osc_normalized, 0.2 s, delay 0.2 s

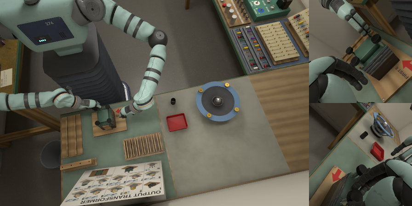R 350 87 145, 1 0 -100, 16 99 0, 17, tips 13 24 104, 20 54 105, 5 55 105. L 432 265 161, 0 0 -100, -1 100 0, 30, tips 13 -18 104, 20 -60 105, 5 -61 105. Base. Camera 780 392 1097, -38 1 -93, 20 98 -7

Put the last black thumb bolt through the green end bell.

[0.001, 0.001, -0.004, 0.000, 0.000, 0.000, 0.94, 0.000, 0.000, 0.000, 0.000, 0.000, 0.000, 0.000, 0.000, 0.000, 0.000, 0.000, 0.000, 0.000, 0.000, 0.000, 0.24, 0.000, 0.000, 0.000, 0.000, 0.000, 0.000, 0.000, 0.000, 0.000, 0.000, 0.000, 0.000]
